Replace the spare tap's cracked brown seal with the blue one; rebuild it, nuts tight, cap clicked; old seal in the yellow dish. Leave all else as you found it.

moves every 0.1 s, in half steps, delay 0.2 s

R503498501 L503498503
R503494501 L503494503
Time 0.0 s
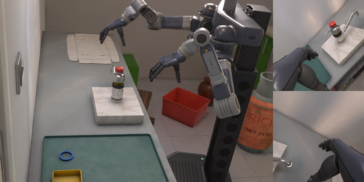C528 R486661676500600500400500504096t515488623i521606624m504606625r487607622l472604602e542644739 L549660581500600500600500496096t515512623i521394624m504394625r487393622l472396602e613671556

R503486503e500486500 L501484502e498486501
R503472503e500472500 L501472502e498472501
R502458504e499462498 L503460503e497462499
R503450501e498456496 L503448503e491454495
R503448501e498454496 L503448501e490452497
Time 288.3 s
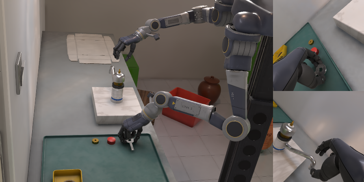C528 R500674660471594482420466450046t515516624i524577626m506578626r490540567l478540559e602622720 L518721549500600500599500516030t515476624i524431626m506432625r490460563l479461556e612670514

Lr500500497l500500498
Ll500500498
L502500499r500499497l500500498
L501502502t501487497m500505498l500499498
Li499508498r499499498
L502500499t501486497r499499499l500499499
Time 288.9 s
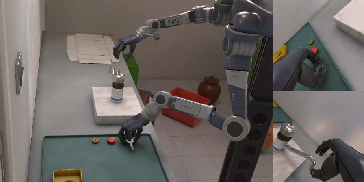C528 R500674660471594482420466450046t515516624i524577626m506578626r490540567l478540559e602622720 L518721549500600500599500516030t515476624i524431626m506432625r491459558l479460553e612670514

Lt501485496l500499499
Lr500498499
Li499508498e504504509
Lt501485497e512510525
Le515512537
Le516512539
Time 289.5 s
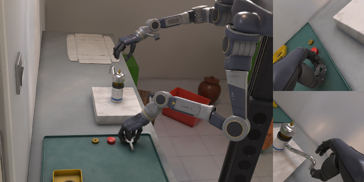C528 R500674660471594482420466450046t515516624i524577626m506578626r490540567l478540559e602622720 L517721550500600500599500516029t515476624i524431625m507432625r490457556l478458551e613671515

Le513510538
L502496499e511510532
L502480499
L501456502
L499430509
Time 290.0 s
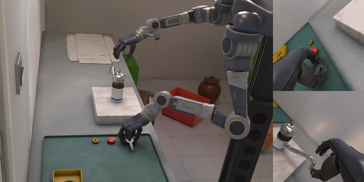C528 R500674660471594482420466450046t515516624i524577626m506578626r490540567l478540559e602622720 L517720549500600500599500516029t515476624i524431625m507432625r490457556l478458551e617674524

L497414519
L490410545
L483412570
L479414585500498500500
L476414590
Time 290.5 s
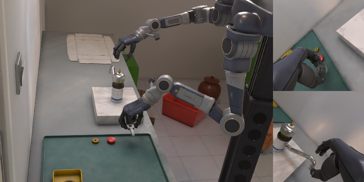C528 R500674660471594482420466450046t515516624i524577626m506578626r490540567l478540559e602622720 L516702555500600500599500516029t515476624i524431625m507432625r490457556l478458551e613677537

L476412590498498501500
L478412589
L477416592500498500500
L476422594
L473436598501498502500
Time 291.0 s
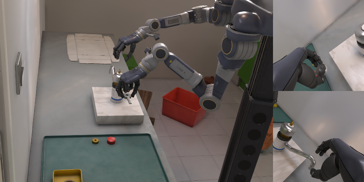C528 R500674661471594482420466450046t515516624i524577626m506578626r490540567l478540559e602622720 L510679579500600500598500518029t515476624i524431625m507432625r490457556l478458551e599671574

L473456602501498502500
L475480603
L477496596
L482506572503498501500
L490508543
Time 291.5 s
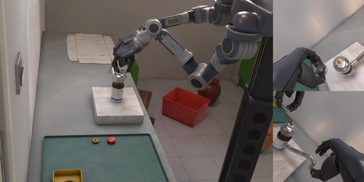C528 R500674661471594482420466450046t515516624i524577626m506578626r490540567l478540559e602622720 L502665606500600499598500519029t515476624i524431625m507432625r490457556l478458551e590657593

L496504517
L501500502500500500500
hold
hold
hold
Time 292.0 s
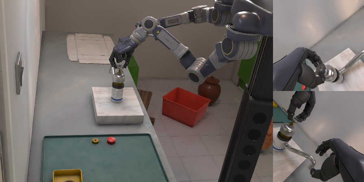C528 R500674661471594482420466450046t515516624i524577626m506578626r490540567l478540559e602622720 L499666618500600500598500520029t515476624i524431625m507432625r490457556l478458551e588654596

hold
L503498497
hold
L503498497
hold
Lt503485496i498509498
hold
L503500497
L502506495
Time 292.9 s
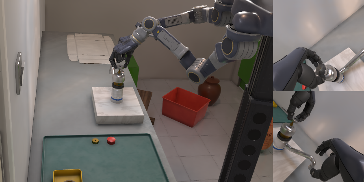C528 R500674661471594482420466450046t515516624i524577626m506578626r490540567l478540559e602622720 L499666618500600500598500520029t515476624i524431626m507432625r490457556l478458551e588654596

L502508495t500486497
L500510496
L501510497e504500500
L503510497e507500501
L504510498
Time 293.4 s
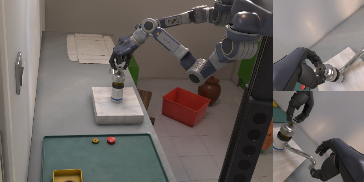C528 R500674661471594482420466450046t515516624i524577626m506578626r490540567l478540559e602622720 L499669617500600500598500520029t515476624i523431626m507432625r490457556l478458551e588655596

L503510497
L501510497
L501510497
L502510499
hold
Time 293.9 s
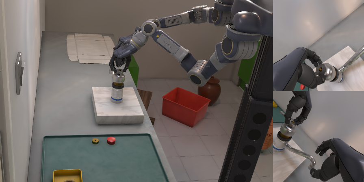C528 R500674661471594482420466450046t515516624i524577626m506578626r490540567l478540559e602622720 L499671617500600500598500520029t515476624i523431626m507432625r490457556l478458551e589655595

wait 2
L503500497t500493498i500505499m500503499
Lt500499500i500501500m500501500
Lt500501500i500498500m500498500
Lt500502500i499497500m500497500
Lt500503500i500496500m500496500
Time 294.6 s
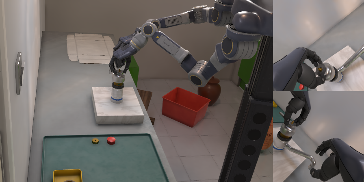C528 R500674661471594482420466450046t515516624i524577626m506578626r490540567l478540559e602622720 L499673617500600500598500520031t515477624i524431626m507432625r490457556l478458551e590656594

Lt500504500i500495500m500495500r500501502l500501501
L501498497i500497500r500503503l501503503
Lr500501505l500502505
Lr500501503l500501503
Lr500500502l500500502
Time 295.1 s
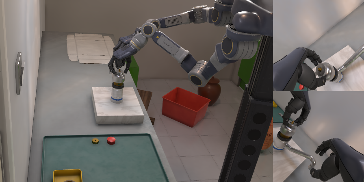C528 R500674661471594482420466450046t515516624i524577626m506578626r490540567l478540559e602622720 L499673617500600500598500520041t515481624i524425626m507426625r490459558l478460552e590656594

Lr500500502l501500502
Lr500500502
Lr500500502l500500502
Lr500500502l500500502
L503488497r500500502
L503468497r500500502l501500502
L499456487
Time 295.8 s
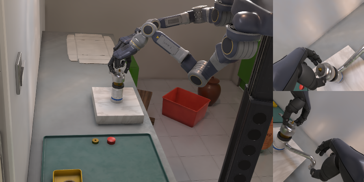C528 R500674661471594482420466450046t515516624i524577626m506578626r490540567l478540559e602622720 L499672617500600500598500520042t515482624i523425626m507425625r490459564l478461559e589656595

L496458469r500501501
L490472439
L484488407
L481516391t500495500i500506500m500504500
L482546388e497532462
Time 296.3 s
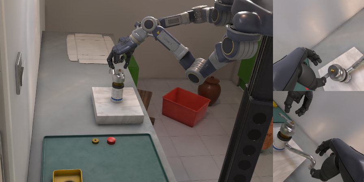C528 R500674661471594482420466450046t515516624i524577626m506578626r490540567l478540559e602622720 L497664608500600500598500520042t515482624i523425626m507425625r490460566l479461560e587654596

L483568395t500495500m500504500
L484582403i500502500m500501500l500500499
L484590407t501493499i500504499m500503500r500499498l500500498
L484594409t500498500i500501500m500501500r500499500l500500499
L485594407t500501500i500499500r500500501l500500501
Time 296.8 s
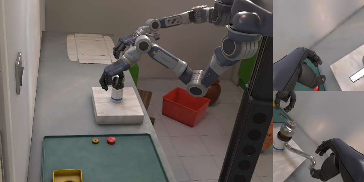C528 R500674661471594482420466450046t515516624i524577626m506578626r490540567l478540559e602622720 L491682578500600500598500520029t515475624i523432625m507430625r490460565l479461559e587665581

L485592407501498502500l500500501
L485580407
L484566409e486504477
L487546421
L491526441
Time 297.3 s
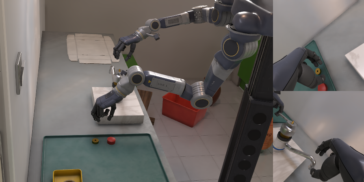C528 R500674660471594482420466450046t515516624i524577626m506578626r490540567l478540559e602622720 L487705553500600500598500521030t515476624i523431625m507431625r490460566l479461560e587670570

L496512463
L499504483
hold
hold
hold
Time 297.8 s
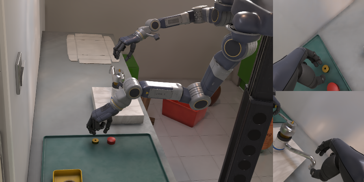C528 R500674660471594482420466450046t515516624i524577626m506578626r490540567l478540559e602622720 L485710544500600500598500521030t515476624i523431625m507431625r490460566l479461560e585670568

hold
L495512498
L487524495
L485536495
L488542496t500496500i500505500m500504500
L495536498
L501524497t500496500i500506500m500504500
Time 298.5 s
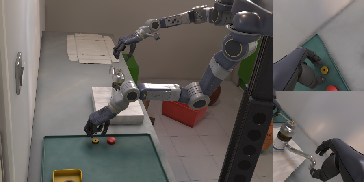C528 R500674660471594482420466450046t515516624i524577626m506578626r490540567l478540559e602622720 L483714543500600500598500521030t515476624i523431625m507431625r490460566l479461560e583670568

L503512497t500496500i500504500m500504500
Lt500501500i500501499m499500500
L502502499t500495499i500504499m500501500r500500499l500500499
Lt501489497i499506498m500504498r500500497l500500497
Lt502486496i499507498m500505498l501500497
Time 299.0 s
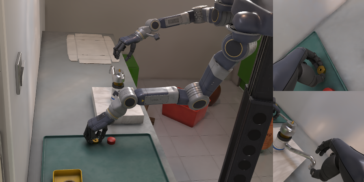C528 R500674661471594482420466450046t515516624i524577626m506578626r490540567l478540559e602622720 L482720543500600500598500521021t515472624i524436626m506436625r490460566l479461560e583670567

Li499507498r500500497
Lt502487497i499509498m500505499r500500497l501499497
Lt502492498i499507498m500503499
L502496499r500500497l500500498
L502478499t502491498r500500497l500500498
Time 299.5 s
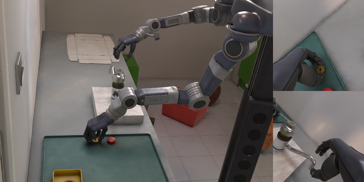C528 R500674660471594482420466450046t515516624i524577626m506578626r490540567l478540559e602622720 L482720543500600500598500521019t515470624i524436625m506437625r490460562l479461556e583670567

L502456499l500500498
L504430509500496500500r499499498l500499498
L507412523500492500500e491488530
L514408550500482500500
L521414578499470498500t502488497m500503499r500499499l500499499
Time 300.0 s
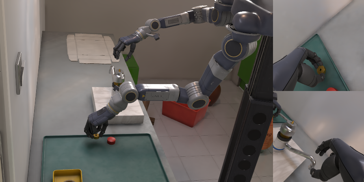C528 R500674660471594482420466450046t515516624i524577626m506578626r490540567l478540559e602622720 L482709545500600500597500523019t515471624i524437625m506437625r490459558l479460552e582669570

L524414594499462498500t502486496i498508498m500504499
L525414598500460500500r500499499
L525416598500460500500r500499499
L525416598500462500500i499509497
L523418599500462500500r500499499e487438568
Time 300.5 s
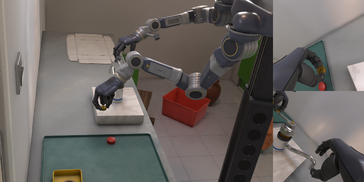C528 R500674661471594482420466450046t515516624i524577626m506578626r490540567l478540559e602622720 L487686567500600500586500551019t515470624i524436626m507437625r490458556l478459551e584662585

L524420600499460498500
L527434608499460498500
L528452610500460500500
L528476610500462500500
L527494602502466499500
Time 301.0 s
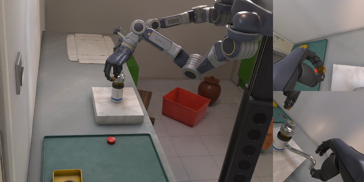C528 R500674661471594482420466450046t515516624i524577626m506578626r490540567l478540559e602622720 L493667593500600500565500576019t515470624i524436625m507437625r490457556l478459551e581649598

L521504578502474499500
L513506549500484500500
L507506521
L503502503503498501500t502489497i498508498
Lt502491498i499507498m500503499
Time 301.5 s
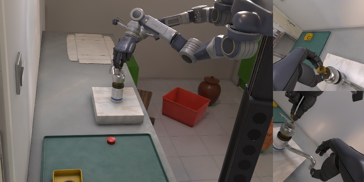C528 R500674661471594482420466450046t515516624i524577626m506578626r490540567l478540559e602622720 L499665617500600499542501591019t515470624i524436625m507437625r490457556l478459551e577635606

L503498497502500499500
L504500498
L504504498
L503508497
L503510497
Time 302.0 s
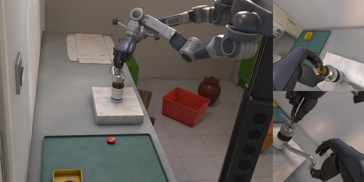C528 R500674661471594482420466450046t515516624i524577626m506578626r490540567l478540559e602622720 L499666618500600500541500591019t516471624i524436625m507437625r490457556l478459551e577635606

L503510497
L503510497
L503508497
L502504499
hold
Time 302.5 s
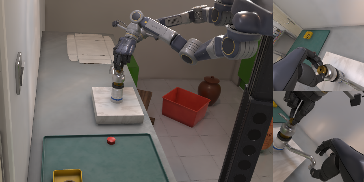C528 R500674661471594482420466450046t515516624i524577626m506578626r490540567l478540559e602622720 L499669618500600500541500591019t516471624i524436625m507437625r490457556l478459551e578636606

Lt502488497i498508498
Lt502487496m499504498
L502500499500510500500t502486496i498509497e508502503
L503500497500532500500t502487496e526522500
L503502497500560500500
L503502497502588499500
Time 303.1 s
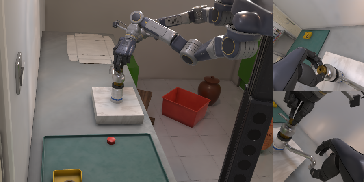C528 R500674661471594482420466450046t515516624i524577626m506578626r490540567l478540559e602622720 L499669618500600500543500590018t516470624i524436626m506437625r490457556l478459551e579636606

L503502497502608499500
L503502497500618500500
L501502497500620500500
L501502497501618502500
L501502497501618502500e474516474
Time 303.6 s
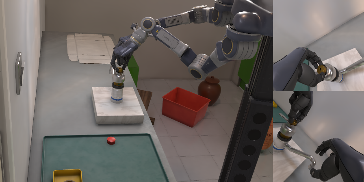C528 R500674660471594482420466450046t515516624i524577626m506578626r490540567l478540559e602622720 L499669617501600500596499530018t516470624i523436625m506437624r490457556l478459551e590652599

L501500497500618500500
L501500497502618499500t500487497
L502502499502618499500
L502500499502618499500e411462484
L501500497502618499500
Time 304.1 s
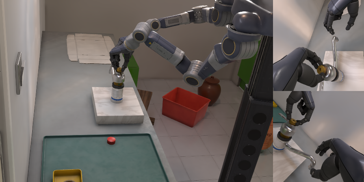C528 R500674661471594482420466450046t515516624i524577626m506578626r490540567l478540559e602622720 L499669617500600499570499429018t516470624i523436625m506438624r490457556l478459551e581655592

L501500497502610499500
L501500497502588499500
L503500497502558499500t500492498i499505499m500502500
L503500497500526500500t500499500i500501500m500501500
L503500497500498500500t500501500i500499500m500499500
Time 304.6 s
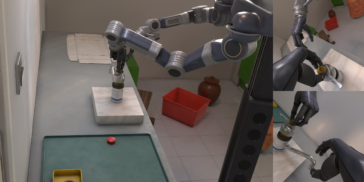C528 R500674661471594482420466450046t515516624i524577626m506578626r490540567l478540559e602622720 L498669618500600500477500403018t516470624i523436625m506438624r490457556l478459551e559644586

L503500497501468502500t500503500i500498500m500497500e524516512
L503500497501440502500t500503500i500497500
L503498497500410500500
L503498497500390500500i500499500m500499500r500500501e582546525
L504498498500384500500m500499500r500501502l500501501
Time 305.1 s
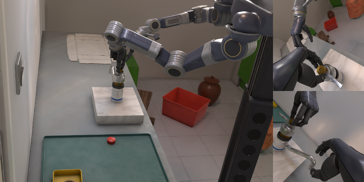C528 R500674661471594482420466450046t515516624i524577626m506578626r490540567l478540559e602622720 L498669618500600500488500401024t515474624i523433626m506435625r490457556l478459551e562646587

L504498498500384500500m500499500r500502503l501502502
L502498499498384501500m500498500r500503503l501502505e576520516
L501498497498384501500r500501505
L502498499498382501500
L503498501498382501500r500500503l500500502
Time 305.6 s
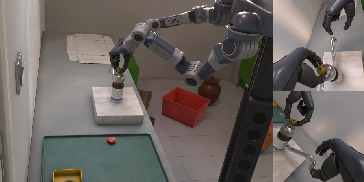C528 R500674661471594482420466450046t515516624i524577626m506578626r490540567l478540559e602622720 L499669617501600500581499442027t515474625i523432626m506433625r490460559l479461553e584656592

L503498501498384501500r500500502l500500502
L503498501498384501500r500500502
L501496502498382501500r500500502l500500502
L500494500498390501500t500494500i500506500m501504501r500500502l500500502
L501496497498414501500e446428527
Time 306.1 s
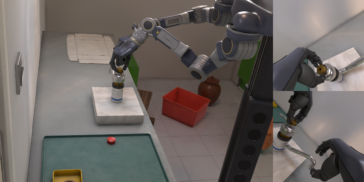C528 R500674661471594482420466450046t515516624i524577626m506578626r490540567l478540559e602622720 L499669617501600501589499545027t515475625i523432626m506432625r490460564l479461558e589650600

L500498496500442500500t500495500i500505500m500505500
L503498497500472500500t500497499i500502499m500502499
L503498497500502500500t501492498i499504499m500504498r500500499l501500499
L504498498500532500500t502486496i499506498m500506497r500500497l501500497
L504498498502560499500
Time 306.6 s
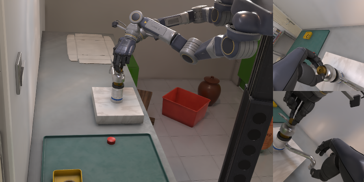C528 R500674661471594482420466450046t515516624i524577626m506578626r490540567l478540559e602622720 L499669618500600500540500591021t515472625i524437626m506435626r490460566l478461560e578635606

L503500497502590499500t501490497i499504498m500504498r500500497l501500497
L503500497502610499500t500491497r500500497e552566470
L503498497501616502500t499490497i499505499r500500497l500500498
L503498497501616502500t499489496i499507498m499506498r500500497l500500498
L503498497500618500500t499487496i499508498r500500497l500500498
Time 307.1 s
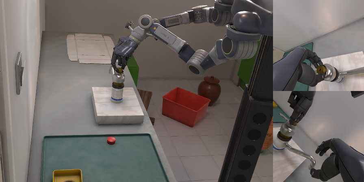C528 R500674661471594482420466450046t515516624i524577626m506578626r490540567l478540559e602622720 L499669618501600501587499549019t517470624i524436625m507435625r491460562l479461556e589648602

L501498497500618500500l500499498
L501498497501618502500r499499498l500499498
L503498497503618501500i499506498e434486486
L501498497502618499500
L501498497501618497500r500498499l500499499
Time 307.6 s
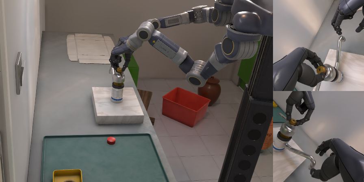C528 R500674661471594482420466450046t515516624i524577626m506578626r490540567l478540559e602622720 L499669618500600499584500445018t516470624i524437625m505436625r490460558l479460552e585656593

L501496497502618499500e403450479
L501496497502610499500
L501496497502588499500
L501496497500560500500t499492498i499504499m500503499
L501496497499528498500t499499500i500501500m500501500
